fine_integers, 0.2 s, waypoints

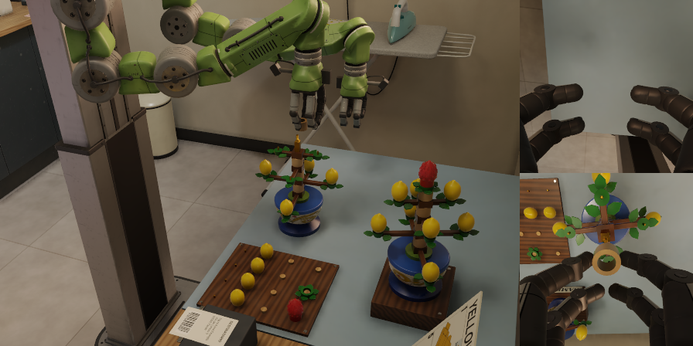R 497 -2 305, 0 0 -100, 1 100 0, 23, tips 19 -19 147, 18 20 147, -18 10 144, -18 -10 143. L 532 287 171, 0 0 -100, 8 -100 0, 42, tips 18 29 131, 18 -29 131, -18 -29 131, -18 29 131. Base. Camera 887 -1132 899, -36 77 -52, 92 39 -5
49715,-216,30466,-112,-31411,35,2281,1860,-1864,14672,1842,2017,14664,-1842,952,14352,-1842,-974,14349,53160,28746,17067,31382,1308,26,4172,1823,2893,13099,1842,-2879,13057,-1842,-2886,13076,-1842,2900,13083,0,0,0

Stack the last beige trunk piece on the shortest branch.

48719,-307,29090,-111,-31344,-26,902,1859,-1111,14437,1842,929,14268,-1842,935,14267,-1842,-957,14265,53182,28788,17097,31430,1312,99,4159,1824,2817,13088,1842,-2901,13086,-1842,-2940,13108,-1842,2926,13092,43,1,-1
